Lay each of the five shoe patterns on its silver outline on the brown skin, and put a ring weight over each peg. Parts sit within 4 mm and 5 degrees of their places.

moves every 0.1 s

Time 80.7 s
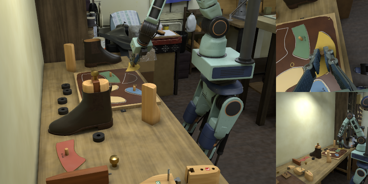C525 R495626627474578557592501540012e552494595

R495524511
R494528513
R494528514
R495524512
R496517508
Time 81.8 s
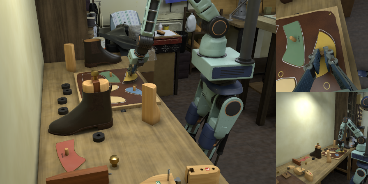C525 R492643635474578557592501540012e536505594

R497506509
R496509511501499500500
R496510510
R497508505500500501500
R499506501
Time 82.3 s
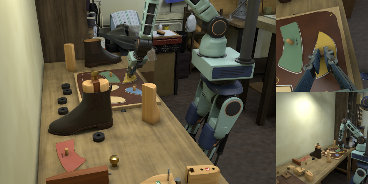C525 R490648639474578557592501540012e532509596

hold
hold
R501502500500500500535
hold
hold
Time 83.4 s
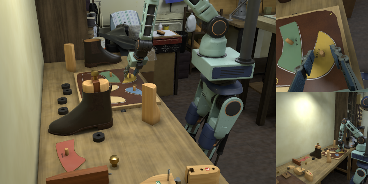C525 R490648639474577558592501540048e531509595

R499473498
R495461492500498500500
R490455484500496499500
R484457475500494499500
R480464468500493500500
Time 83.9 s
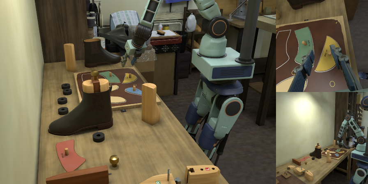C525 R486628633471578556589501546048e547496596

R476469462501492500500
R475472459501491500500
R475475457500490500500
R476477456500490500500
R476479456500490500500
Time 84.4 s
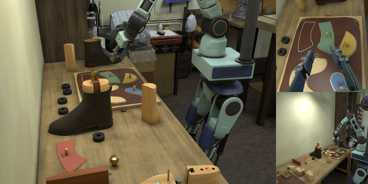C525 R473613611462577551580500560048e554493594

R475480454500489501500
R476482454500488501500
R477484453500488500500
R477485451500488500500
R478486451500488501500
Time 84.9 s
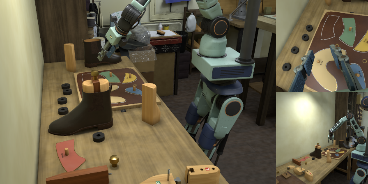C525 R460603585452577542565500576048e553494589

R479487451500487501500
R480488450500487501500
R481490450500487501500
R482491448500486501500
R484493449500486501500
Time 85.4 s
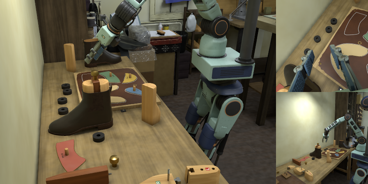C525 R450598560443576531548500588048e548498584

R485494447500486501500
R486495447500486501500
R487497445499485501500
R489500446499484501500
R491502445500484501500
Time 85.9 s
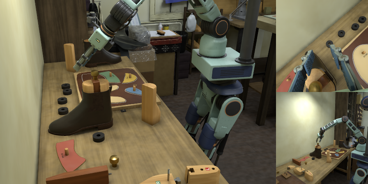C525 R441595529436576513520500598048e542505576

R494505445500484501500
R496508444499484501500
R498512446499484501500
R500516447500484501500
R502522449500484501500
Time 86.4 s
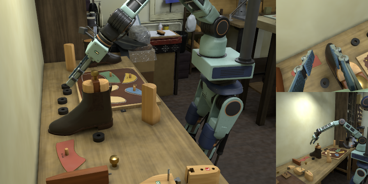C525 R439600499434575494491499600048e535516567

R504527452499484500500
R505532457499486500500
R506538461499487501500
R507544468499489501500
R506547475499491501500
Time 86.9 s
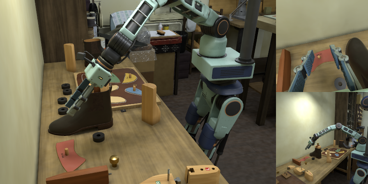C525 R442619476437575478466499594048e530531558

R504545483499494500500
R503541489499496500500
R502530494
R501519497500499501500
R500509499
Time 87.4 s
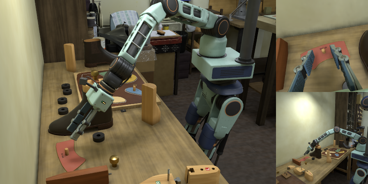C525 R443638470439574473460500592048e528542552

hold
R500500501
hold
hold
hold
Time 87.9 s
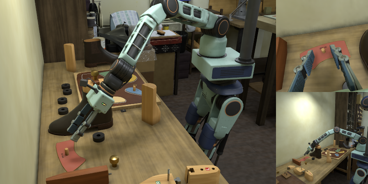C525 R443638470439574473460500592048e528542552

R494505498
R489511495500499499500
R486519494
R485522494499499500500
R490523495
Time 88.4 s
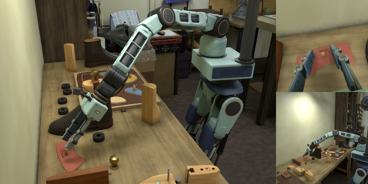C525 R437647468440575472459500591048e525553551

R494521498
R498515499
R499510499
R500505499
hold
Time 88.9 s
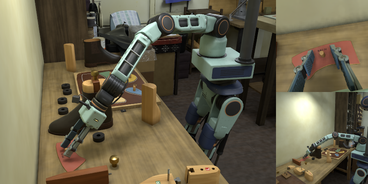C525 R436653467439574472458500591048e525561550

hold
hold
R500500500500499500460
R500500500500499500460
R500500500500500500460
R500500500500501500462
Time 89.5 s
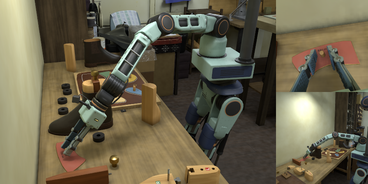C525 R436653467440574471458500591032e525560550

hold
hold
R500498500
R500488501
R499474502
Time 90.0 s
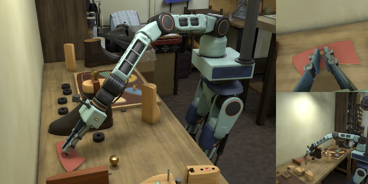C525 R436651467439574472458500591012e525559550

R497459505
R495452508
R492449513
R490451518
R487455524
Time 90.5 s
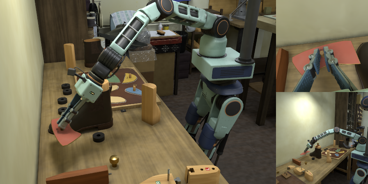C525 R433626473439574472458500591012e524543559

R484458530501501499500
R483464535
R482469539500501500500
R481474544500502500500
R482478546500502500500
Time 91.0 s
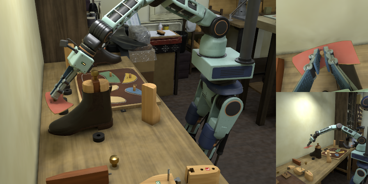C525 R424607493439575474460500592012e522530575

R483484548
R485488550500501500500e501483531
R487492552500502500500
R489495552
R490498553500502499500
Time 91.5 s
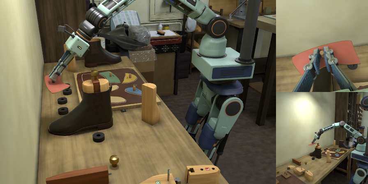C525 R417601520438574475463500593012e523521592

R492500553500502499500
R494502554
R497504554500501500500
R499507554500502500500
R500508553
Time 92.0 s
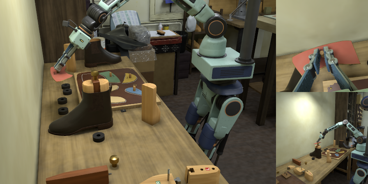C525 R414603550437574477466500594012e525516610

R502510552501501500500
R503511553501502499500
R505512553
R506513551500501500500
R508515550500502500500
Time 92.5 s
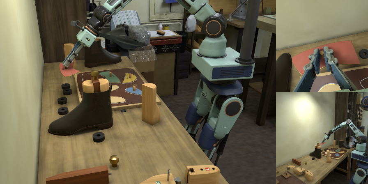C525 R417609578437575479468500595012e530515626

R510516550
R511517550
R511518549500501500500
R512520549
R513521548500502500500
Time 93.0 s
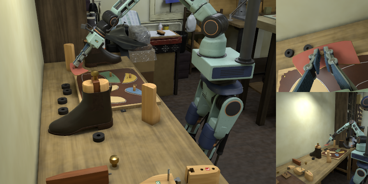C525 R423619605436575480470500595012e536516642

R514522546
R515524545
R515527544500501499500
R515529542
R513529535500501500500
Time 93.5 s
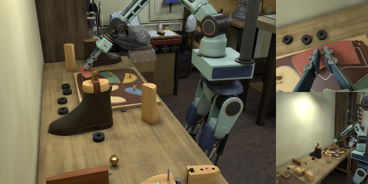C525 R431633629437575482472500596012e541524658

R511528528
R507523518501501500500
R504516511
R502508504
hold
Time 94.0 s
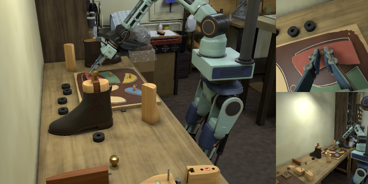C525 R435643638436575483473499596012e540528660

hold
hold
R495502499
R490505498499499500500
R489508498
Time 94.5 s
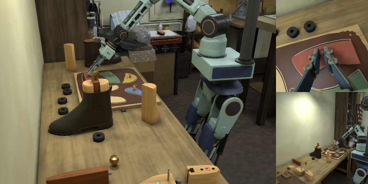C525 R432645638437575482473500596012e540532662

R490509500500499501500
R494508498
R498505499
hold
hold
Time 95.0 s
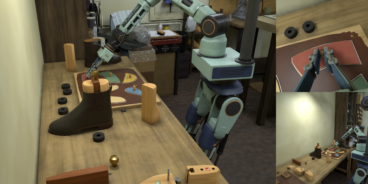C525 R430648637436575482472500596012e537535662

R500500500
hold
R500500500500500500535
hold
hold
hold
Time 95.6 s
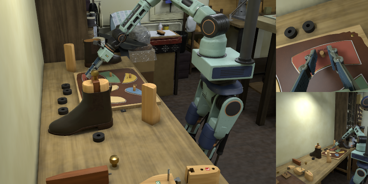C525 R430648637436575481472500596038e537535662

hold
hold
hold
hold
R500488500500500500524
R499476499
